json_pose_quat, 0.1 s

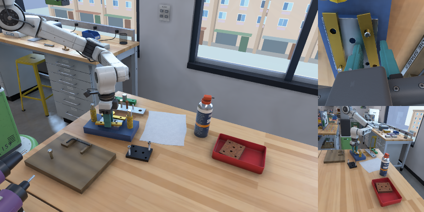R 771 14 68, 0 0 -100, 35 -94 0, 31. Base. Camera 1281 -687 667, -31 80 -51, 92 38 4
{"arm": {"position": [0.771, 0.014, 0.068], "rotation": [0.001, 0.984, 0.179, -0.003], "gripper": 0.031}, "base": [0.000, 0.000, 0.000]}

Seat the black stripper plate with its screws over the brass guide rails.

{"arm": {"position": [0.771, 0.015, 0.068], "gripper": 0.009}}
